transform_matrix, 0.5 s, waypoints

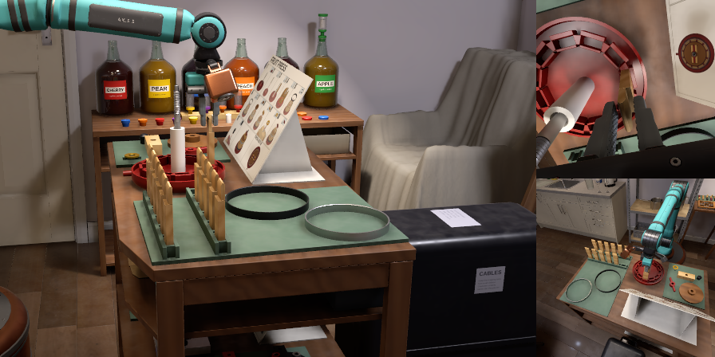R 758 -200 153, 0 0 -100, 98 -18 0, 20. Camera 155 -1996 594, 37 88 -30, 92 -39 1
matrix: 0.177 0.984 0.001 0.758 0.984 -0.177 -0.004 -0.200 -0.004 0.001 -1.000 0.153; gripper: 0.020

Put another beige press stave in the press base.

matrix: -0.182 0.983 0.001 0.732 0.983 0.182 -0.003 -0.222 -0.003 0.000 -1.000 0.211; gripper: 0.026
